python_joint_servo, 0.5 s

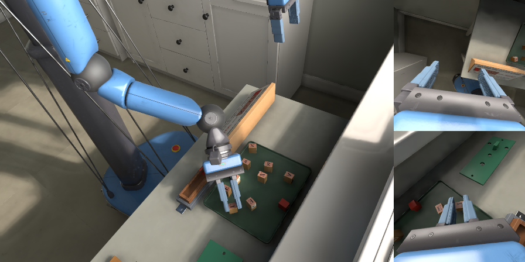R joints 15 -9 81 127 59 87, 376 -456 42, 15 -75 -64, -98 -19 0, 21. L joints -22 27 83 2 -101 168, 582 1 230, 14 -9 -99, -57 -82 -1, 94. Torso joints 776. Base. Camera 400 -796 737, -12 64 -75, 99 1 -16
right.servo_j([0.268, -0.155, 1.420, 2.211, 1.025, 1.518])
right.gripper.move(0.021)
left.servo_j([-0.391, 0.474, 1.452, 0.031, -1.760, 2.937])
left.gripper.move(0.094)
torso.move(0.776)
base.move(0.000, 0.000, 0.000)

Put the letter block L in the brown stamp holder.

right.servo_j([0.218, -0.172, 1.515, 2.240, 1.276, 1.623])
right.gripper.move(0.000)
left.servo_j([-0.391, 0.474, 1.451, 0.031, -1.759, 2.937])
